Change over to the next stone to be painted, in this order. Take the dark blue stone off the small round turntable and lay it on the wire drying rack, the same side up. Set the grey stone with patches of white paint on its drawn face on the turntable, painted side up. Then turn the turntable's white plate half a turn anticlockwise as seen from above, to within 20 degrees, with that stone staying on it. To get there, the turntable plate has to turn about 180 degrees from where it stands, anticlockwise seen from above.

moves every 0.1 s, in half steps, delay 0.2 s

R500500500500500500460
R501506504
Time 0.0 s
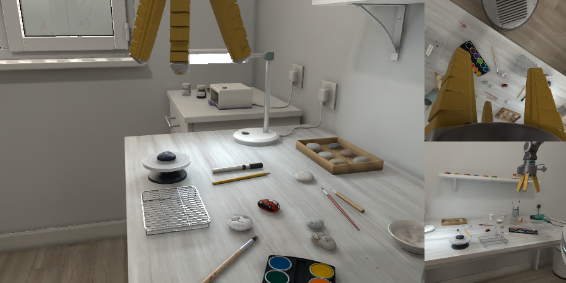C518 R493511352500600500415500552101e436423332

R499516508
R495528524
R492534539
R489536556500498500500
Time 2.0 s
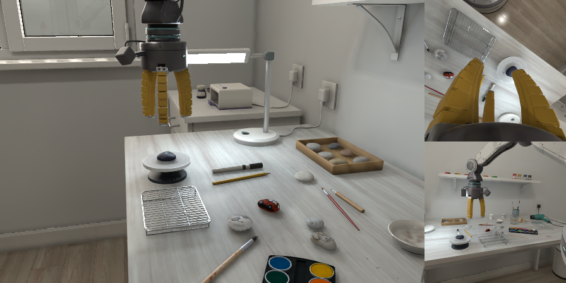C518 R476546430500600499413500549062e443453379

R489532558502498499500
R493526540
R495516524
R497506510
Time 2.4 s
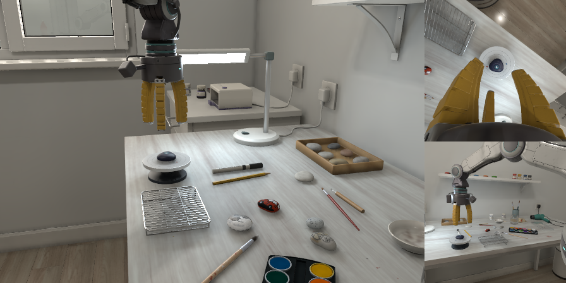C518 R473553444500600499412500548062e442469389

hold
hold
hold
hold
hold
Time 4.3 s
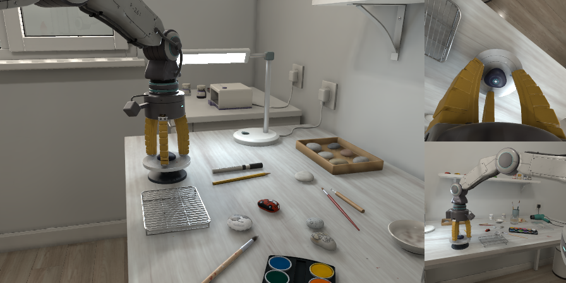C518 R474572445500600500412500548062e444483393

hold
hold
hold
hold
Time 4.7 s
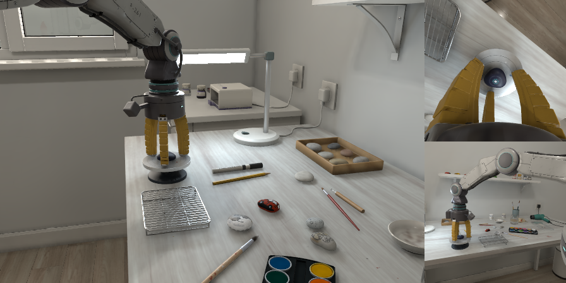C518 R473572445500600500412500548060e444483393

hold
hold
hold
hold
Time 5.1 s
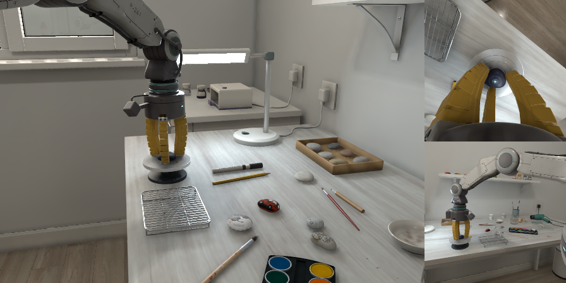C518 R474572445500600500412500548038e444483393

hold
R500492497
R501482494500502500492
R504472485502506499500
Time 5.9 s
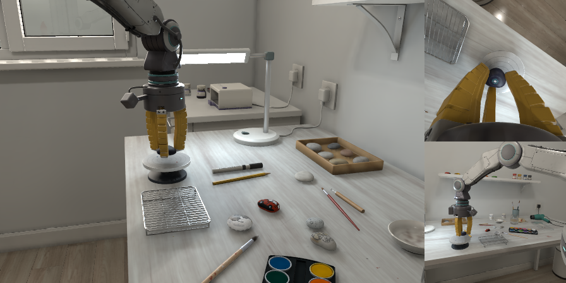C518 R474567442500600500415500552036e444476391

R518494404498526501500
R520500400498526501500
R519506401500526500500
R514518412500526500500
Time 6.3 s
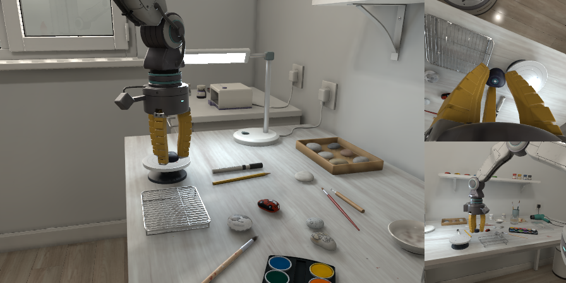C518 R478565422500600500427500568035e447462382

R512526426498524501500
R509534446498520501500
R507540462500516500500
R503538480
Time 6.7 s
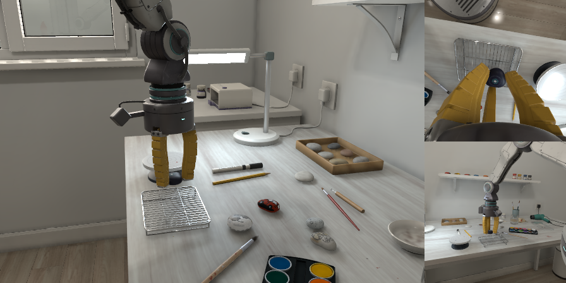C518 R481569404500600500441500581035e452456374

R502530493500504500500
R500520497
R502510499
R500504500
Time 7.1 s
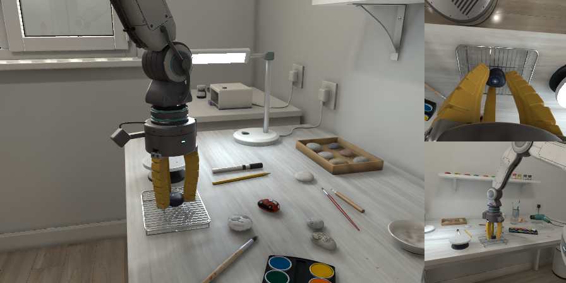C518 R481577400500600500446500584035e455460374

hold
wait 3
R498500501
hold
hold
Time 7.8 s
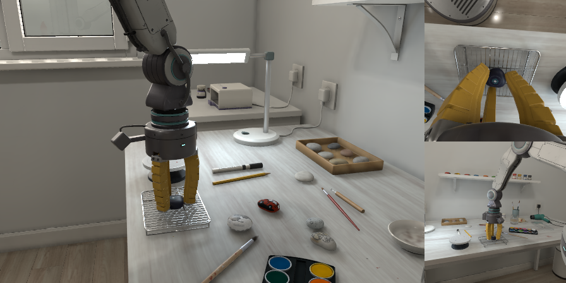C518 R482578400500600500446500584035e456461374

hold
R500500500500500500530
hold
hold
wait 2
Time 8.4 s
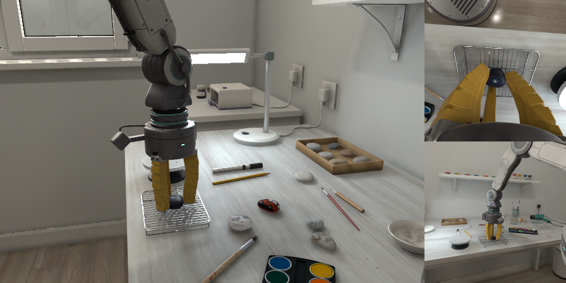C518 R481578401500600500446500584035e455461375

hold
hold
hold
hold
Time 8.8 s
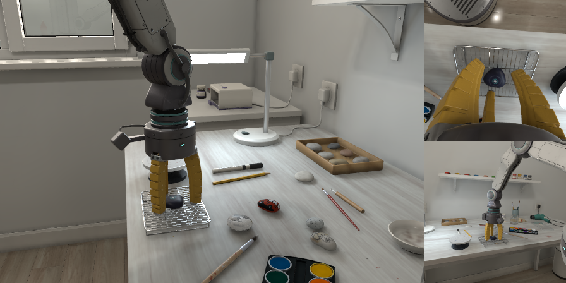C518 R481578401500600500446500584062e455461375

hold
R502486499
R503472498
R509460496500502500500
R521456492500508500500
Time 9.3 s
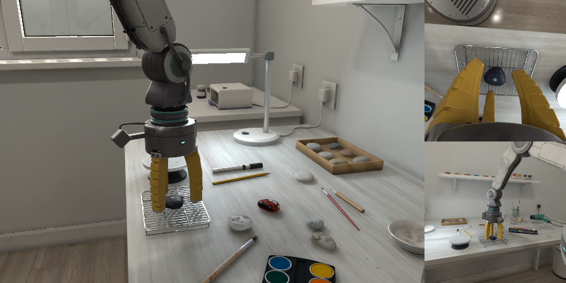C518 R482576401500600500446500584062e455460374

R544462482500516500500
R565476474500522500500
R583498468500528500500
R592514466500528500500
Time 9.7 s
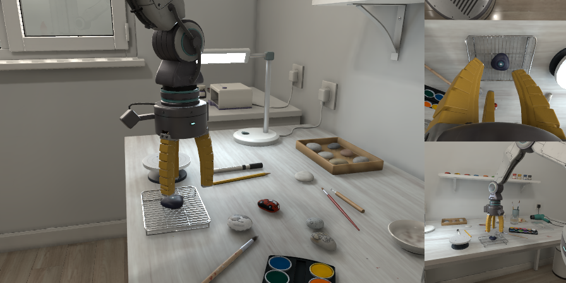C518 R488567398500600500453500589062e456456370

R584522469500526500500
R568522474500524500500
R545516484500516500500
R524508492502508499500
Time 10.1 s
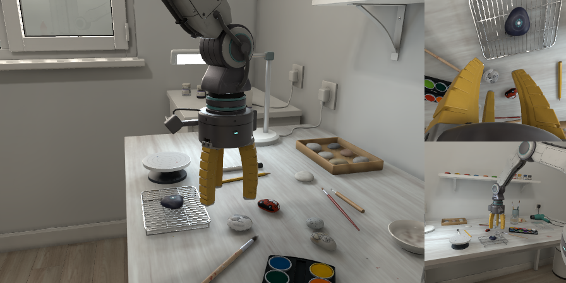C518 R507570391500600500472500596062e465463364

R508504497502504499500
hold
R500500500
hold
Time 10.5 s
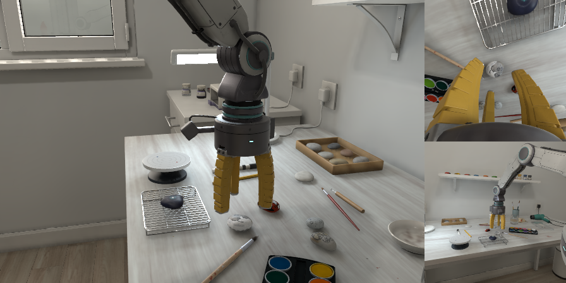C518 R511572389500600500479500598062e469468363

R500502500
R500514500
R500528500500500500500
R500540500
R500542500
R500532500
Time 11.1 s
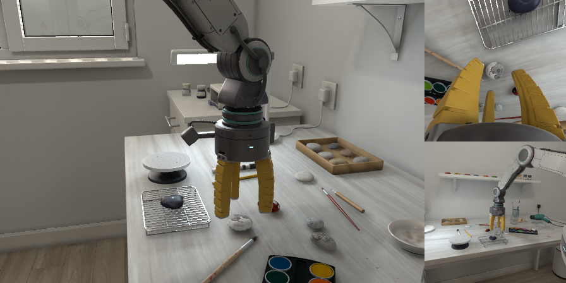C518 R511575390500600500479500598062e470470363

R500518500
hold
hold
R500500500500500500465
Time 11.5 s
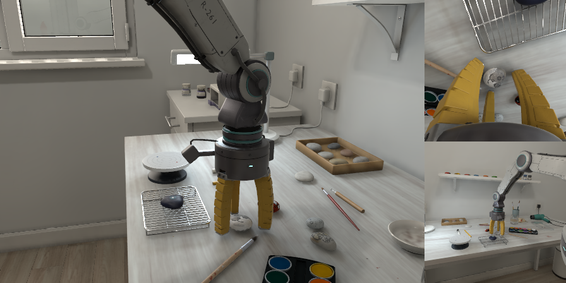C518 R511582390500600500479500598062e471475364

hold
hold
hold
hold
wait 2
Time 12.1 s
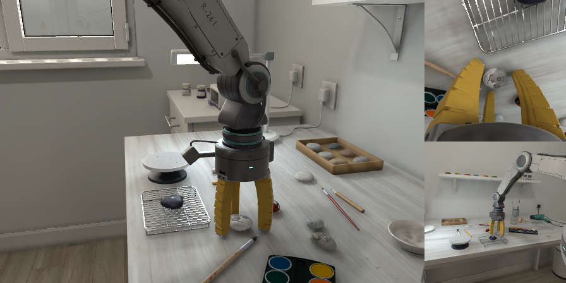C518 R511583390500600500479500598058e471475364

hold
hold
hold
hold
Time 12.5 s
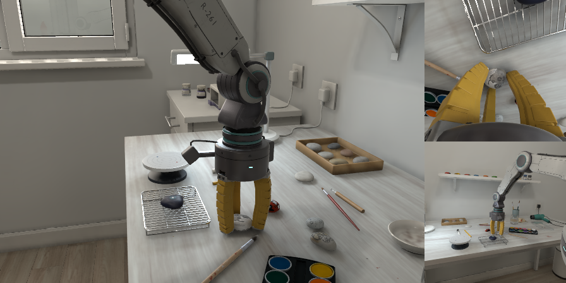C518 R511582390500600500479500598039e471475364

hold
R499484498
R498464501500500500490
R494444509
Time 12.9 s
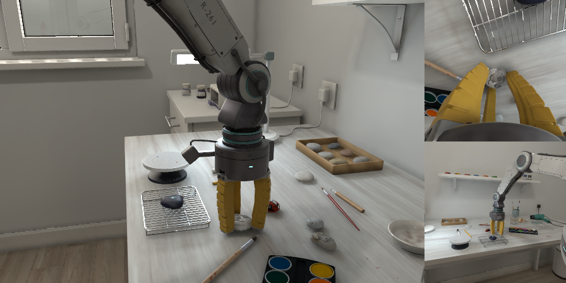C518 R511582390500600500479500598038e471475364

R486436518
R475440534
R466452551
R453470568500500500504
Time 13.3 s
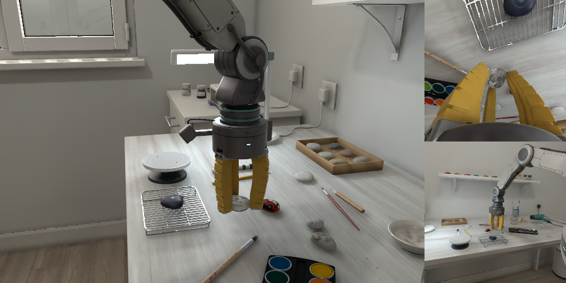C518 R511574391500600500479500598038e468467364

R446484581
R439494588
R437498592
R437500592
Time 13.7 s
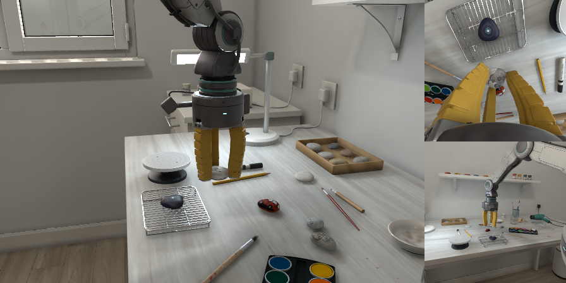C518 R500564406500600500479500598037e460463371

R437500590
R439500588
R444500585
R451506572
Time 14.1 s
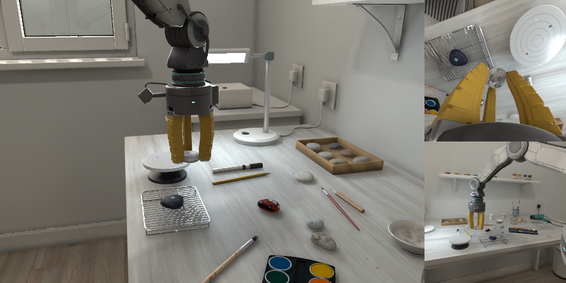C518 R488564423500600500479500598037e452468382

R460512557500500500500
R473518538
R484524522
R493524510
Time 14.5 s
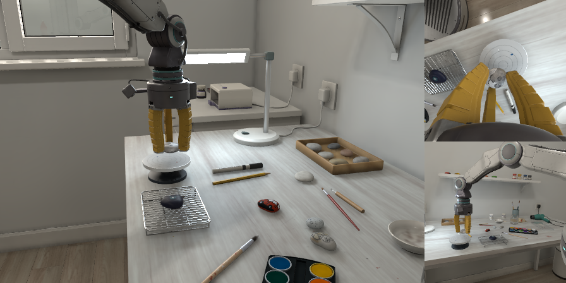C518 R476565440500600500479500598037e445476390

R498520504
R500514500
R502508499
hold
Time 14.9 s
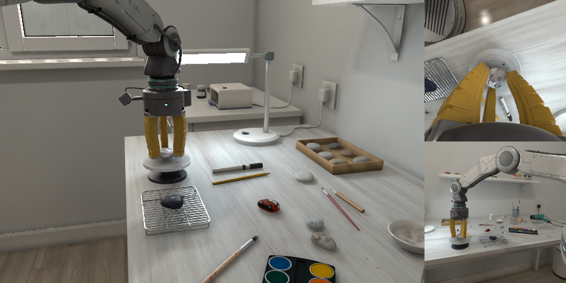C518 R473571445500600500479500598037e443482393

R500498497500500500490
hold
hold
R502500499
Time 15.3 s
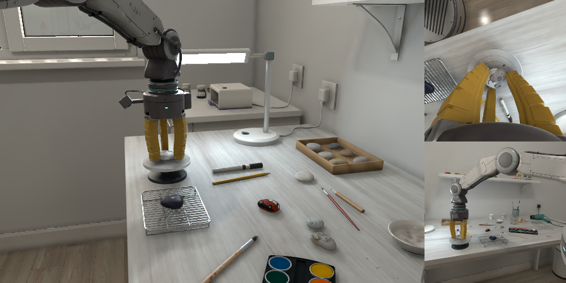C518 R473572445500600500479500598037e444482393

hold
R502500499500500500504
hold
hold
hold
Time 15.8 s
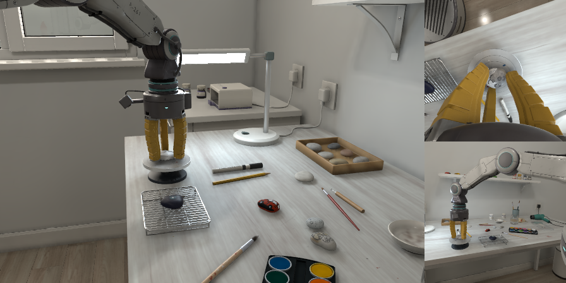C518 R473572445500600500479500598037e444483393

R500500497500500500535
hold
hold
R500498500
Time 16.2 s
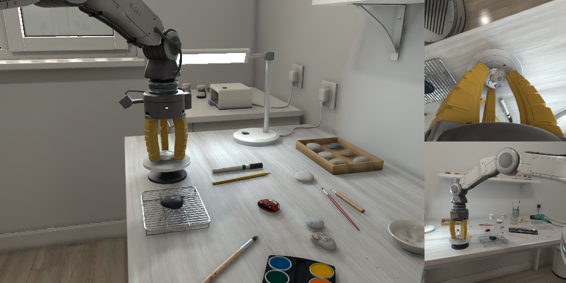C518 R473572445500600500479500598039e444483393

hold
hold
hold
hold
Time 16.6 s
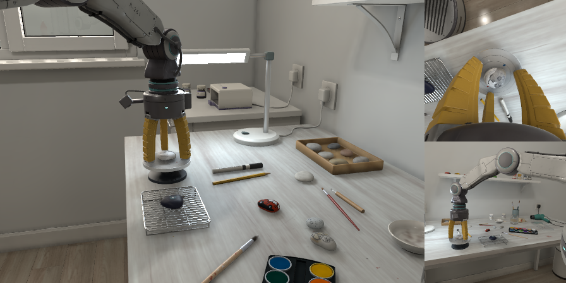C518 R473572445500600500479500598067e444483393

R500506497
R500510497500496500500
R500508497500478500500
R502504499500454500500
R502504499500426500500
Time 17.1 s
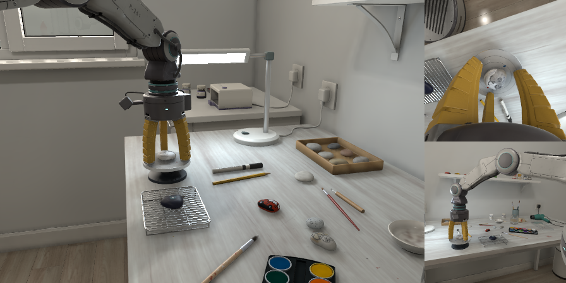C518 R473573445500600500475500597067e444483393

R502504499500404500500
R502504499500392500500
R502504499500390500500
R502504499500390500500
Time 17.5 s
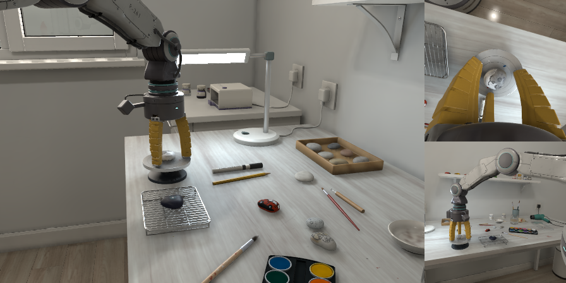C518 R473573445500600500426500567067e444483393

R502504499500390500500
R502504499500390500500
R502504499500392500500
R502504499500392500500
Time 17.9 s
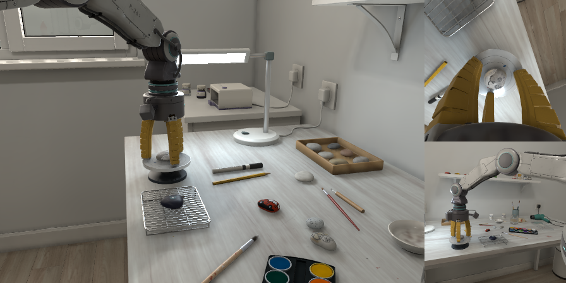C518 R473573445500600500400500492067e444483393

R500504500500390500500
R500504500500390500500
R500504500500390500500
R500504500500392500500
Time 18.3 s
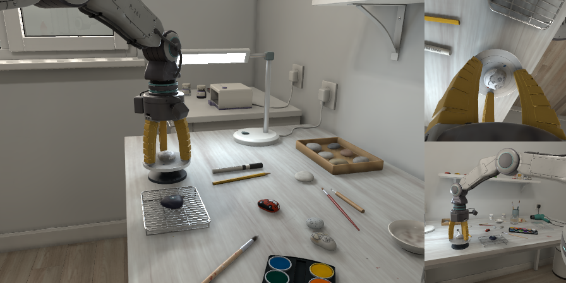C518 R473573445500600500437500422067e444483393

R500504500500400500500
R500504500500426500500
R500504500500454500500
R500504500500476500500
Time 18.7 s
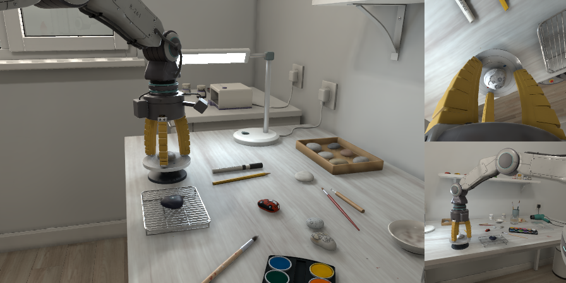C518 R473573445500600500507500400067e444483393

hold
hold
R500480500
R500452500
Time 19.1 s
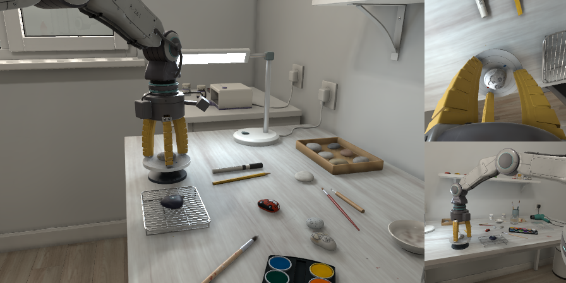C518 R473573445500600500522500403067e444483393

R500426497
R500416497
R502414499
R499422498
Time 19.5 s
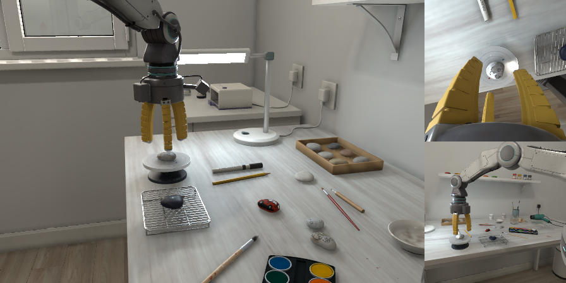C518 R473561445500600500522500403067e443477392

R500444497
R500466497
R502486499
hold
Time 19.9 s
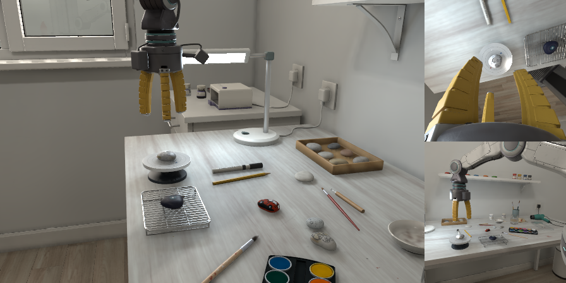C518 R473548445500600500522500403067e442469389

hold
hold
hold
hold
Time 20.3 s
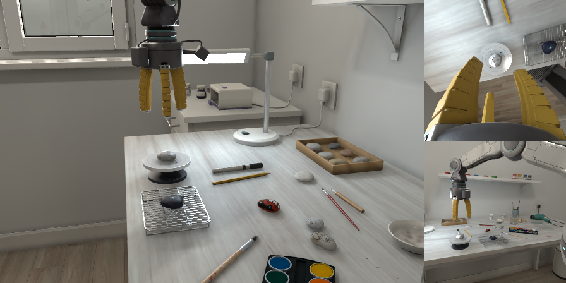C518 R473546445500600500522500403067e442468389

hold
hold
hold
hold
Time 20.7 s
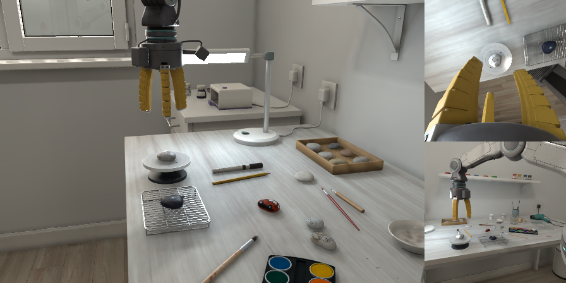C518 R473546445500600500522500403067e441468389

hold
hold
hold
hold
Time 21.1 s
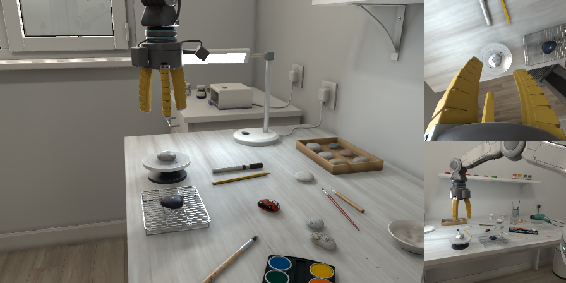C518 R473546445500600500522500403067e441468389

done
